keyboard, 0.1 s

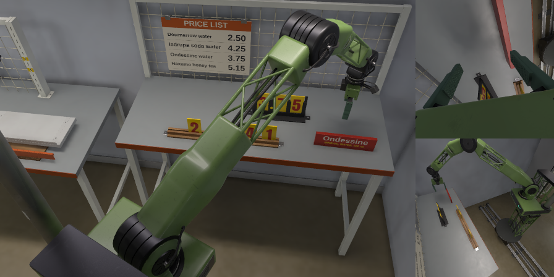R 522 1072 1145, 0 100 0, -32 0 -95, 104. Base. Camera 1239, -3 73 68, 100 5 0

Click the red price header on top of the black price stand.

> d1 f9 s13 q1
